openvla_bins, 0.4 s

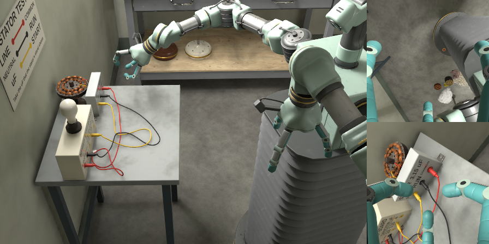R -249 -214 1714, -73 49 47, 68 53 50, 47, tips 0 -32 133, 27 16 132, -27 16 132. L 259 60 996, 2 73 69, -29 -65 70, 142, tips 0 82 147, 71 -41 147, -71 -41 147. Base. Camera 1160, -2 -73 -69

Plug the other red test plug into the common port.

141 117 117 128 128 129 85 128 128 128 128 128 128 128 128 128 128 128 128 128 128 128 255 128 128 128 128 128 128 128 128 128 128 128 128
